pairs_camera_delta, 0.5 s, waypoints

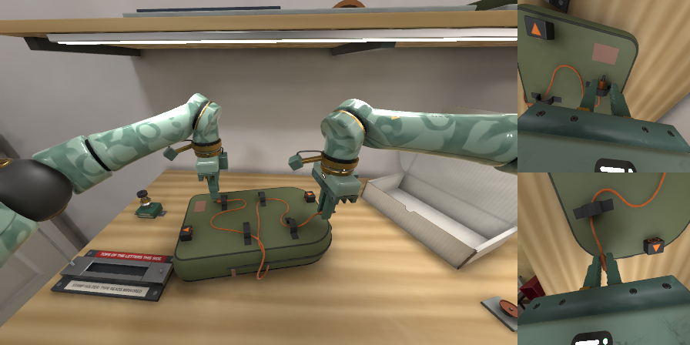R 160 95 421, 0 85 53, -14 -52 84, 11. L -125 53 491, 0 85 53, -14 -53 84, 24. Base. Head 0 32. Camera 1255, 0 -85 -53

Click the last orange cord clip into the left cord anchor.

R: position x=+0 y=+0 z=+0 rotation rx=+0.0 ry=-0.1 rz=+0.1 grip=-11 | L: position x=+2 y=+28 z=+18 rotation rx=-0.1 ry=-0.2 rz=+0.2 | base forward=+0 left=+0 turn_left=+0.0
